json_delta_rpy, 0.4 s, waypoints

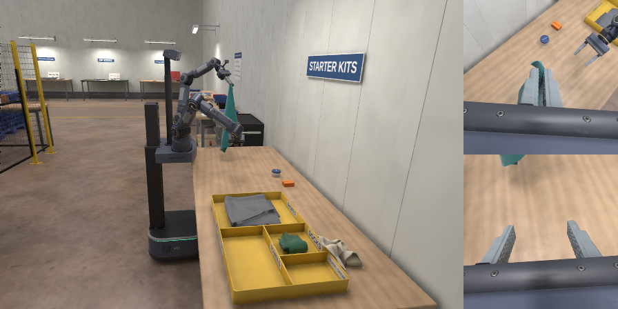R 441 -338 1051, 13 78 -62, 99 -16 0, 70. L 446 -2 1448, 48 -57 -67, -77 -64 0, 6. Base. Camera 85 -2273 1594, 16 94 -30, 99 -16 2

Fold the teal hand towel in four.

{"right": {"position": {"x": 5.7, "y": 2.6, "z": -5.0}, "rotation": {"roll": 1.9, "pitch": -0.5, "yaw": 0.0}}, "left": {"position": {"x": -3.2, "y": 0.7, "z": -0.8}, "rotation": {"roll": 0.0, "pitch": 0.1, "yaw": -9.2}, "grip": 0.06}, "base": {"forward": -0.1, "left": 0.1, "turn_left": 0.0}}
